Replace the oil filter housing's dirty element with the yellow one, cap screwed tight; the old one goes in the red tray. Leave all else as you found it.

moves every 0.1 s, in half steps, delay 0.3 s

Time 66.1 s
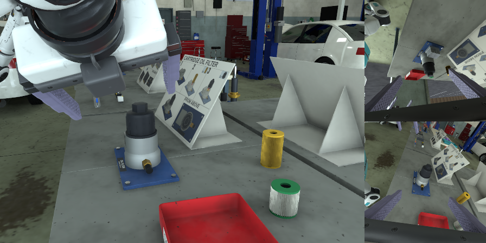C517 R475527349498554584596477517128e414521265 L411524469560566455561498579128e322535513

hold
R500494500 L500494500
R500480500e500482500 L500482500e500482500
R500466500e500464500 L500466500e500464500
R500454500e501456502 L500452500e502456499
R500456500e503462500 L500456500e506460500
R500456500e503462500 L500458500e503460500
R500458500e500458500 L500458500e497458500
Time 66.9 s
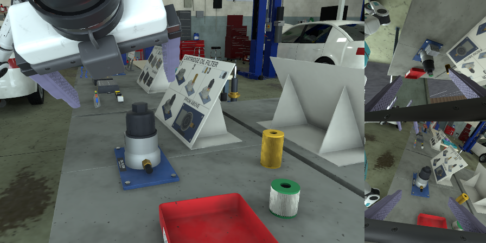C517 R475519348498554584596477517128e414514265 L411517469560566455561498579128e323529513

R500466500e497460500 L500464500e494462500
R500480500e493468498 L500478500e492472499
L500494500
hold
hold
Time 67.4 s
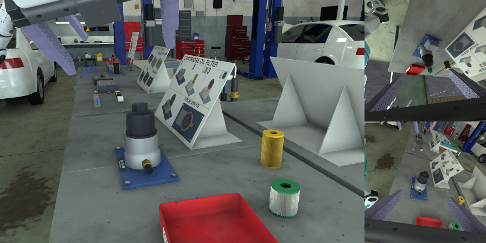C517 R475510349498554584596477517128e414504265 L411507469560566455561498579128e322518513

hold
R500498500
B499500495
B498500481
B496500465
R499500496 B495500457
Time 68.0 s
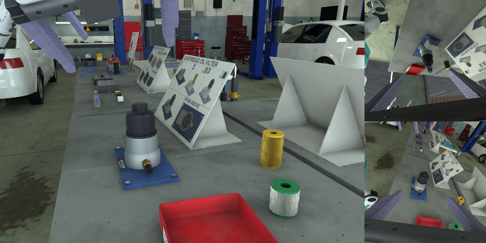C517 R475510348498554584596477517128e413504264 L411507469560566455561498579128e322518514

B495500462
L500500500 B497500479
R501500504
hold
hold
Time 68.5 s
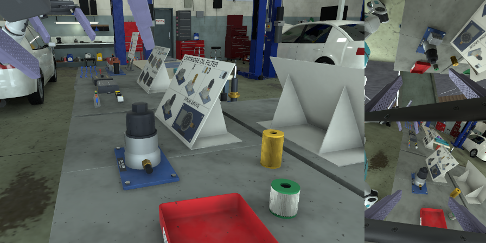C517 R468510331508554584597477505128e396504256 L420507459554566448571498571128e338518514

hold
R509510516501502502500 L519512479507498496500
R519520534500504503500 L541526459515494493500
R526526543500506503500 L558534442522492492500
R528526547500508503496 L566538433528490489500
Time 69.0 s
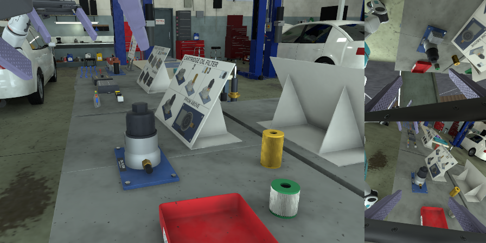C517 R469510331508554584597477505128e397504256 L420507459554566448570498571128e337518514

R530528553501510504500 L569542430533494490500
R532532559501510504494 L569544433539502493500
R534534561501508504500 L570544440551514498500
R534534561501510504494 L568542447559528502500
R534534561501512504500 L560538459563540506500
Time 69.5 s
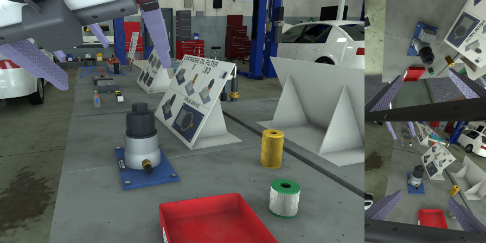C517 R475516343512554583598481499128e403504257 L435517443562571467565476572128e354515510

R534532561501512504500 L550532475563550512500
R532532562501512504500 L542524488557558517500
R531536561500516506496 L536520493551562520500
R529536562500524506500 L530518498545566522500
R526536562501530507500 L525514502541570526500
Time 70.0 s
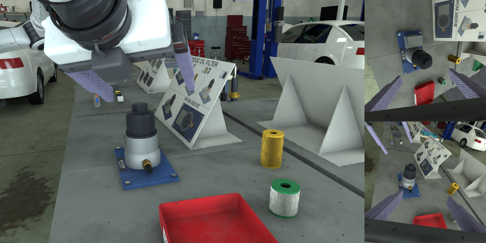C517 R486527362517554582598486489121e418508262 L453528430552585494584450521128e383502490

R524534559501536507500 L525514505535574525500
R521534556501538507496 L525512505529576525500
R517532554502540506500 L524512503525578526500
R515528548502542506500 L524514503521578527500
R512524542502540506500 L524518503514580525500
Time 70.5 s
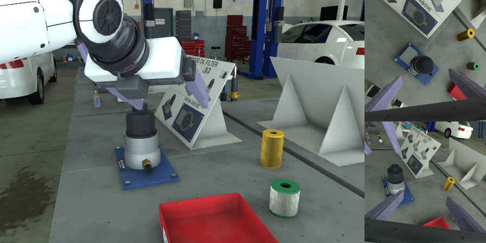C517 R493537378534556575593493464113e430516268 L461533430531595501581475447128e392496477

R511522538502538506496 L524524503508580525500
R510520533501534504500 L523534502504574523500
R509516526503528503500e539526551 L518540500500562518500
R506510516501518502500e523512530 L511528501501536510500
Re509508513 L504508502501512502500
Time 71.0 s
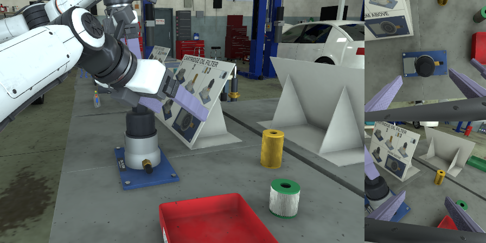C517 R497544391556557560574499433109e444528282 L467538430507600501524499403128e399496459

hold
R499500498
hold
hold
L500524500500500500487
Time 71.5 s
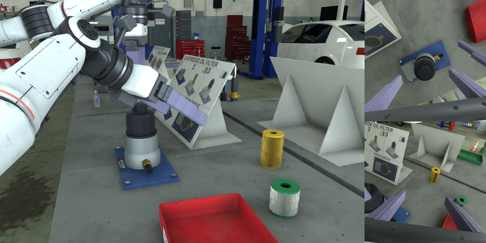C517 R498546394561558554566500425109e447530286 L469543430500600500501500400128e401497455

L498548501500500500476
L498560504
L500562503500500500473
L500560500
L500558500500500500495
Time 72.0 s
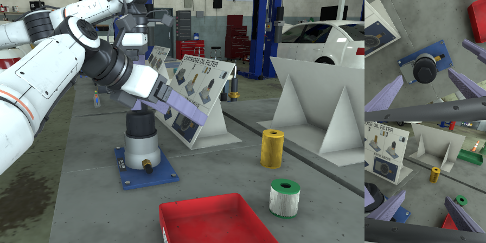C517 R498546394561558554566500425109e447530286 L469552431500600500502500400104e401502458

L500550500
L500540500
L500524500
hold
hold
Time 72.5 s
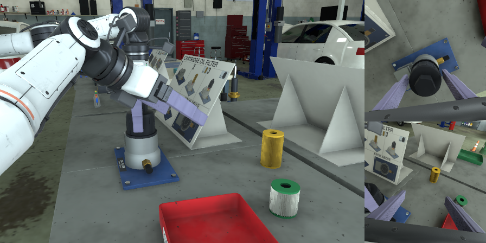C517 R498546394561558554566500425109e447530286 L469566431500600500502500400092e401509462

L500498500500500500460
L500498500500500500460
L500500500500500500460
hold
L500500500500500500460
L500500500500500500490
L500500500500500500490
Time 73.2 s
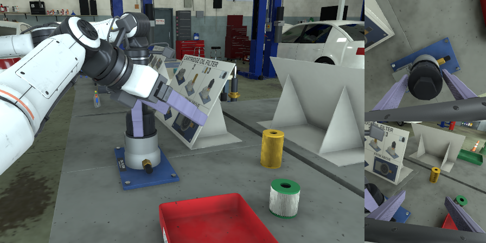C517 R498546394561558554566500425109e447530286 L469567431500600500502500400077e401510462

L500500500500500500490
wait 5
L500500500500450500500
L500500500500400500500
L500500500500382500500
L500500500500382500500
L500500500499382498500
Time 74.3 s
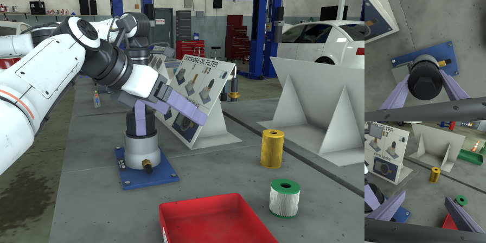C517 R498546394561558554566500425109e447530286 L469567431500600500537500407075e401510462

L501500502499382498500e500508503
L500500503500382497500
L500500503500380497500
L498500501502380499500
L498500501502382499500
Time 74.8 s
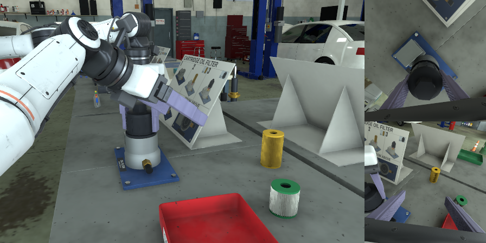C517 R498546393561558554566500425109e447530286 L469567430499600500600501493075e401511461

L498500501502382499500
L498500501502382499500
L498500501502382499500
L498500501502382499500
L498500501502382499500e500508503
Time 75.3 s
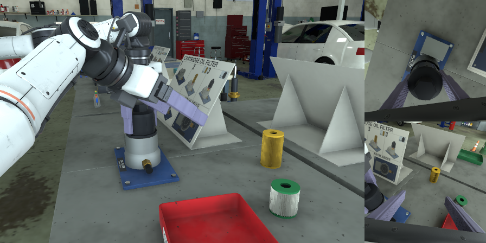C517 R498546394561558554566500425109e447530286 L469567431499600499549501587075e401511461

L497500500503382500500
L497500500503382500500
L497500500503382500500
L497500500503382500500
L497500500503384500500
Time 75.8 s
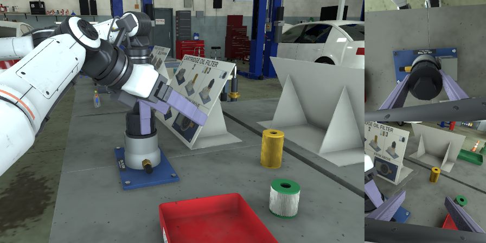C517 R498546394561558554566500425109e447530286 L469567431500600499442501582075e401512462

L497500500503384500500
L499500498501382502500
L499500498501382502500
L499500498501390502513
L499500498501432502500
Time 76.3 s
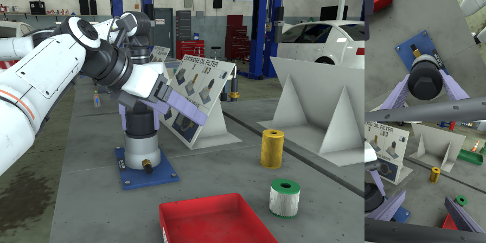C517 R498546394561558554566500425109e447530286 L469567431501600499401500484075e401513462

L499500498501476502500
hold
L501500502500508500500
L501500502500550500500
L498500501500596500500e503502500
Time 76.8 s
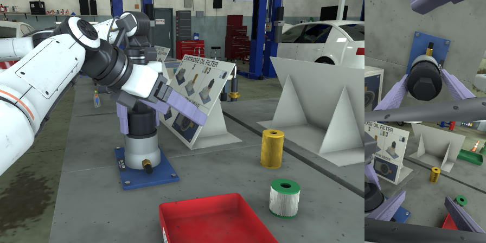C517 R498546393561558554566500425109e447530286 L468567430500600500423500436088e401513461

L500500500500616500500
L500500500500618500500
L500500500501618502500
L501500502501618502500
L500500500500618500500
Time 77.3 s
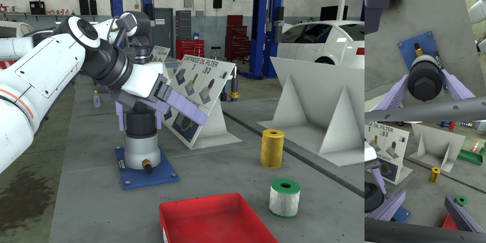C517 R498546394561558554566500425109e447530286 L469567431500600500400500501088e401513462

L500500500500618500500
L500500500500618500500
L500500500500618500500
L500500500500618500500
L500500500498618501500
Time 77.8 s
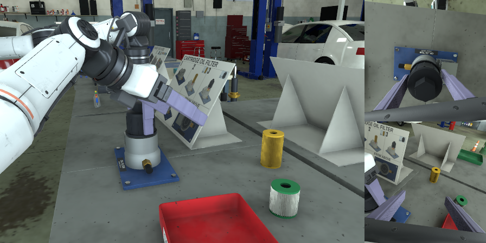C517 R498546394561558554566500425109e447530286 L469567431500600500468500595088e401511461

L500500500498618501500
L500500500500618500500
L500500500500618500500
L500500500500616500500e503506497
L500500500501616502500
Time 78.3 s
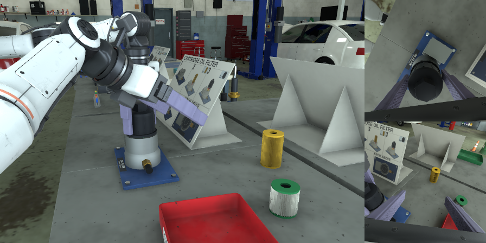C517 R498546394561558554566500425109e447530286 L469567431500600500572500569088e401511462

L500500500501618502500
L500498500500618500500
L500500500500618500500
L500500500500618500500
L502500499501618502500
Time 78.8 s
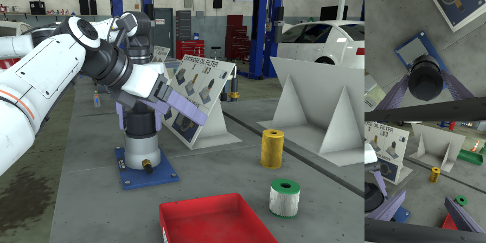C517 R498546394561558554566500425109e447530286 L468567431500600500594500466088e401511462

L500500500501618502500
L500500500498610501460
L498500501500568500460
L500500500500524500460
hold
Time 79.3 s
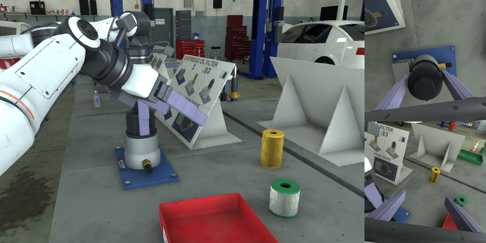C517 R498546394561558554566500425109e447530286 L469567431500600500521500402088e401510462

L500500500500500500460
L500500500500500500490
L500500500500490500490
L500500500500450500490
L500500500500406500500
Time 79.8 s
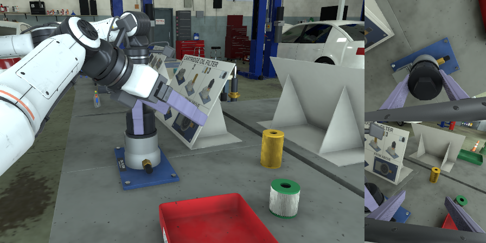C517 R498546394561558554566500425109e447530286 L469567431500600500501500400075e401510462

L500500500500386500500
L500500500500382500500
L500500500500382500500
L498500501500382500500
L498500501500382500500e500508500
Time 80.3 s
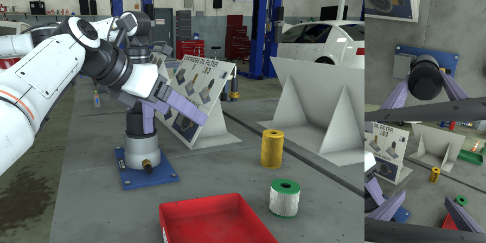C517 R498546394561558554566500425109e447530286 L469566431500600500574500433074e401510462

Re499496496 L498500501502382499500
L498500501502382499500
L498500501502382499500
L498500501502382499500e500512500
L498500501502382499500
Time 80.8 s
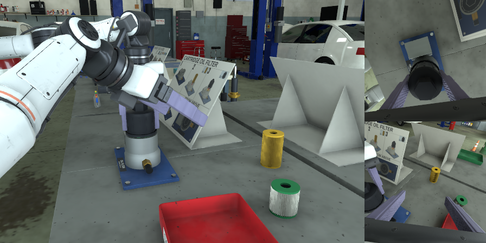C517 R498546394561558554566500425109e447529286 L469566431500600500593500537074e401510462

L498500501502382499500
L498500501502382499500
L498500501502382499500
L497500500502382499500
L497500500502382499500
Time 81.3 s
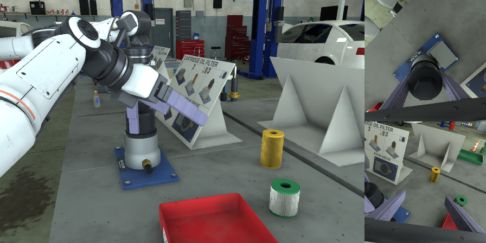C517 R498546394561558554566500425109e448530286 L469566431500600499506501600074e401512461

L497500500502382499500
L497500500502382499500
L497500500502382499500
L497500500502382499500
L499500498500382500500
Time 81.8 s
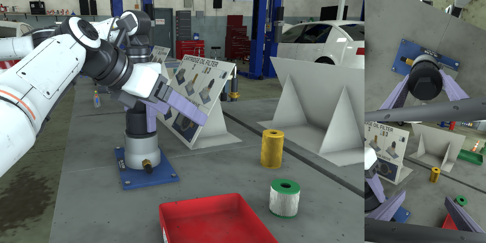C517 R498546394561558554566500425109e448530286 L469566431500600499419500558074e401512461

L499500498500382500500
L499500498500390500514
L499500498500432500500
L500500500501476502500
L500500500
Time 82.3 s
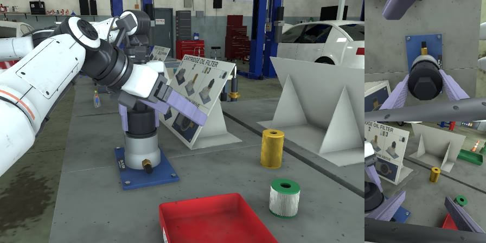C517 R498546394561558554566500425109e448530286 L469566431500600499417500444074e401512461

hold
hold
L500500500499550498500
L500500500500600500500
L501500502500618500500
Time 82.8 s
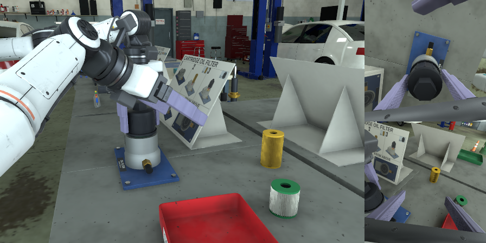C517 R498546394561558554566500425109e448530286 L469566431499600500423500436088e402512461

L500500500500618500500
L500500500500618500500
L500500500500618500500
L500500500500618500500
L500500500500618500500
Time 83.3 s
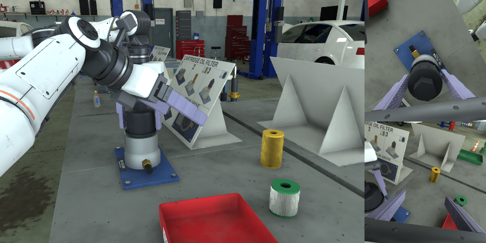C517 R498546394561558554566500425109e448530286 L469566431500600500406500534088e401511461

L500500500500618500500
L500500500500618500500
L500500500500618500500
L500500500500618500500
L500500500500618500500
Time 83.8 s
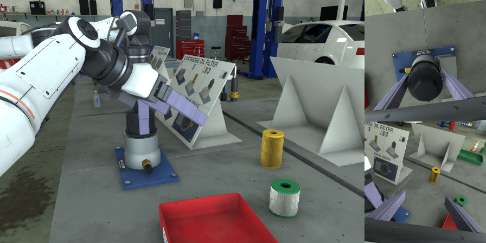C517 R498546394561558554566500425109e448530286 L468566431500600500490500600088e401511462

L500500500500618500500
L500500500501618502500
L500500500501618502500
L500500500500618500500
L500500500498618501500
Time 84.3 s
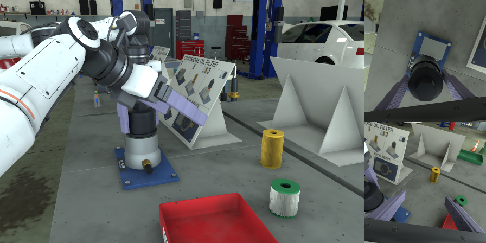C517 R498546394561558554566500425109e448530286 L469566431500600500586500552088e401510462

L500500500500618503500
L502500499501618502500
L500500500500618500500
L500500500500618500500
L500500500500618500500
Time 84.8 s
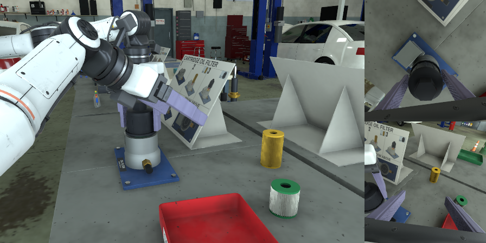C517 R498546394561558554566500425109e448530286 L469566431500600500584500445088e401509461

L500498500500610500460
L500498500500568500460
L500500500500522500460
L500502500500502500460
L500500500500500500490
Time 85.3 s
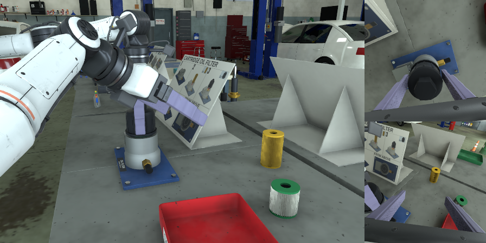C517 R498546394561558554566500425109e448530286 L469566431500600500503500400085e401509462

L500500500500500500490
L500500500500492500490
L500500500500450500500
L500500500500404500500e503508497
L500500500500386500500
L500500500500382500500
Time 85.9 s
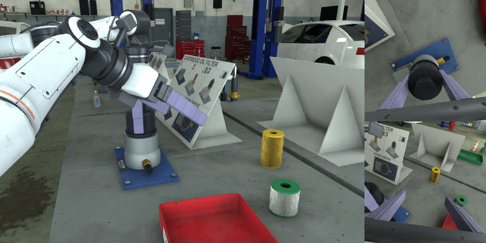C517 R498546394561558554566500425109e448530286 L469566431500600500508500400075e401509462

L500500500500382500500
L500500503500382500500
L498500501500382500500
L498500501500382500500
L498500501502382499500
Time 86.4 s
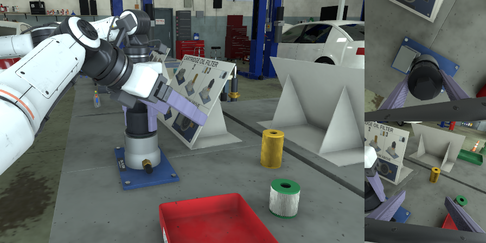C517 R498546394561558554566500425109e448530286 L469566430500600500587500451075e401510461

L498500501502382499500
L498500501502382499500
L498500501502382499500
L498500501502382499500
L498500501502382499500e500508503
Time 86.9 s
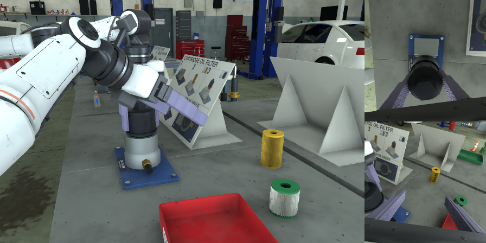C517 R498546394561558554566500425109e448530286 L469566431500600500575501566075e401510461

Re499502498 L497500500502382499500
L497500500502382499500
L497500500502382499500
L497500500502382499500
L497500500502382499500
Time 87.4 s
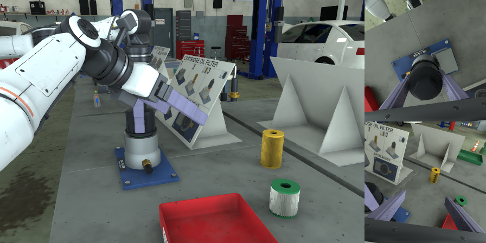C517 R498546394561558554566500425109e447530286 L469565431500600499473501596075e401512461

L497500500502382499500
L499500498503382500500
L499500498503382500500
L499500498502382499500
L499500498500390500513
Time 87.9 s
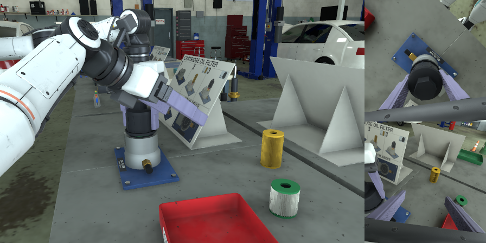C517 R498546394561558554566500425109e447530286 L469565431500600499401500517075e401512461

L499502498501432502500
hold
L500502500500498500500
hold
hold
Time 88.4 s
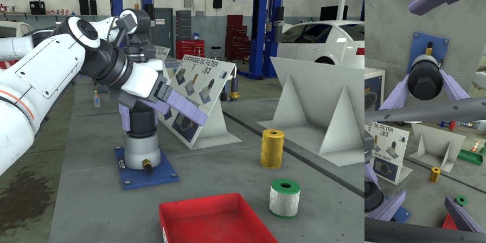C517 R498546394561558554566500425109e447530286 L469565431500600500423500436075e401513461

hold
hold
L500500500
hold
L500498500500508500500
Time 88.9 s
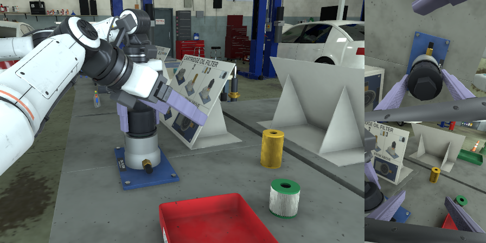C517 R498546394561558554566500425109e447530286 L469565431500600500423500436088e401513461

L500500500500548500500
L500500500500592500500
L500500500500612500500
L500500500500616500500
L500500500500616500500
L500500500500616500500
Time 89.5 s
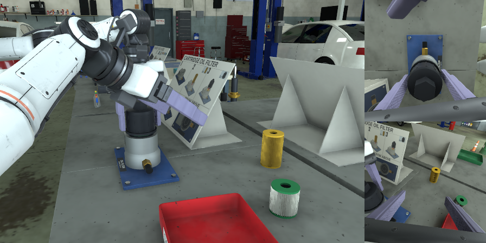C517 R498546394561558554566500425109e447530286 L469565431500600499402500478088e401512461

L501500502500616500500
L501500502500616500500
L500500500500616500500
L499500498500616500500
L500500500500616500500
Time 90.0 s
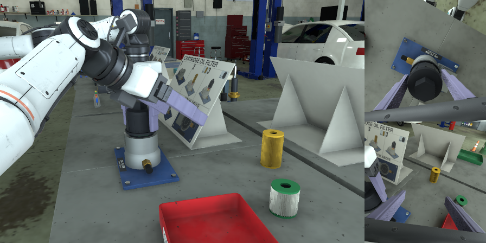C517 R498546394561558554566500425109e447530286 L469565431500600500436500577088e401511461

L500500500500616500500
L500500500500614500500
L500500500500606500460
L502500499500568500460
L502500499500524500460
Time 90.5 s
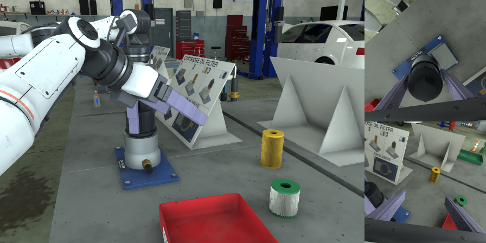C517 R498546394561558554566500425109e447530286 L468565431500600500540500591088e401510462

hold
L500500500500500500460
L500500500500500500490
L500500500500492500490
L500500500500454500490
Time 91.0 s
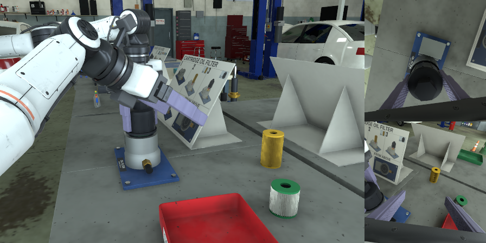C517 R498546394561558554566500425109e447530286 L469565431500600500574500568076e401510462

L500500500500414500500e500510497
Re499496496 L500500500500396500500
L500500500500392500500
L500500500500392500500
L500500500500392500500
